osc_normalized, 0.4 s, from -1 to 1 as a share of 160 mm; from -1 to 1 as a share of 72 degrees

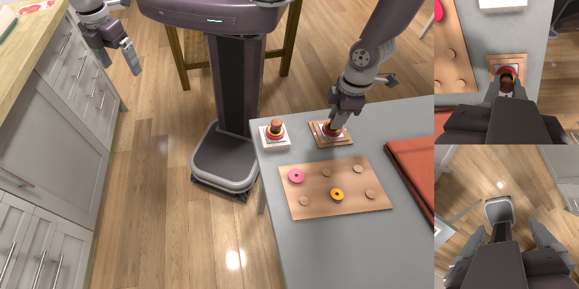R 318 -143 232, 0 0 -100, 0 -100 0, 94. L 165 437 66, 1 -1 -100, -96 -28 0, 29. Base. Camera 679 350 605, -48 -30 -82, -41 91 -10

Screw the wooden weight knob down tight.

[0.000, 0.000, 0.000, 0.000, 0.000, 0.000, -1.00, 0.002, 0.001, -0.001, -0.001, -0.003, -0.208, 0.98, 0.000, 0.000, 0.000]
